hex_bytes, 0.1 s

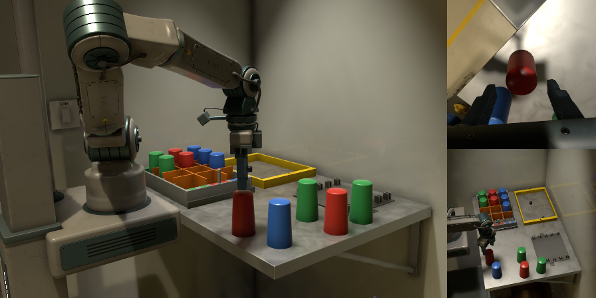R 36 282 966, 0 100 0, 9 0 100, 65. Base. Camera 413, -1 21 98, 100 3 0

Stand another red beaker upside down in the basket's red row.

7FF7FB825800800800684800800800
